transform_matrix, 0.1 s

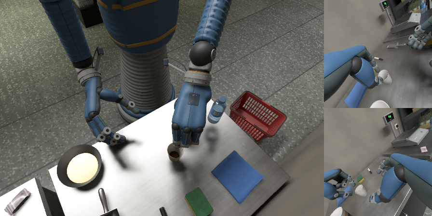R 647 -454 138, 71 49 -50, 57 -82 0, 105, tips 27 9 198, 37 140 200, 7 140 199, -22 141 194. L 805 -319 129, 14 -13 -98, -69 70 -19, 11, tips 27 -49 198, 29 -101 200, 11 -70 120, -19 -64 107. Camera 1017 -562 797, -45 33 -83, 57 82 2
right matrix: 0.411 0.565 0.715 0.647 0.278 -0.825 0.492 -0.454 0.868 -0.004 -0.497 0.138; gripper: 0.105; thumb: 0.027 0.009 0.198; index: 0.037 0.140 0.200; middle: 0.007 0.140 0.199; ring: -0.022 0.141 0.194
left matrix: -0.711 -0.690 0.137 0.805 -0.703 0.698 -0.135 -0.319 -0.003 -0.192 -0.981 0.129; gripper: 0.011; thumb: 0.027 -0.049 0.198; index: 0.029 -0.101 0.200; middle: 0.011 -0.070 0.120; ring: -0.019 -0.064 0.107

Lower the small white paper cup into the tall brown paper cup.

right matrix: 0.411 0.565 0.715 0.647 0.278 -0.825 0.492 -0.454 0.868 -0.004 -0.496 0.138
left matrix: -0.711 -0.690 0.137 0.805 -0.703 0.698 -0.134 -0.318 -0.003 -0.191 -0.982 0.113
